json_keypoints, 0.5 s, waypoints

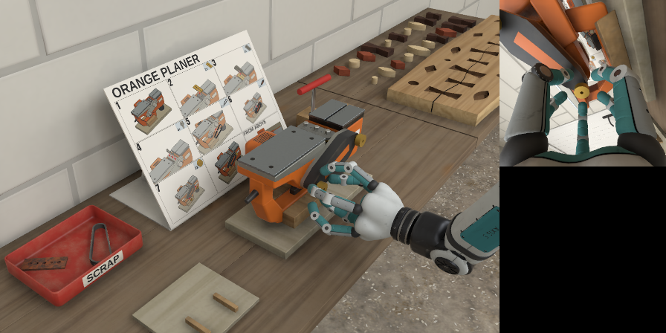R 649 -335 111, 100 0 0, 0 99 -10, 54, tips 0 -36 147, 33 -11 147, 20 28 147, -20 28 146, -34 -11 147. Base. Camera 237 390 698, 53 -65 -54, -78 -63 0
{"arm": {"points": [529.1, -334.2, 111.8, 649.0, -371.8, 115.2, 649.2, -297.7, 107.5], "thumb": [0.0, -36.1, 146.5], "index": [33.3, -11.2, 146.6], "middle": [20.3, 28.1, 146.8], "ring": [-20.4, 28.4, 146.4], "little": [-34.4, -11.4, 146.6]}, "base": [0.0, 0.0, 0.000]}

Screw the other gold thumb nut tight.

{"arm": {"points": [518.2, -334.1, 111.7, 638.1, -374.1, 115.5, 638.4, -295.0, 107.2], "thumb": [0.0, -38.5, 146.4], "index": [36.2, -12.2, 146.5], "middle": [22.0, 30.9, 146.9], "ring": [-22.3, 30.5, 146.2], "little": [-35.7, -11.6, 146.6]}, "base": [0.1, -0.1, 0.000]}
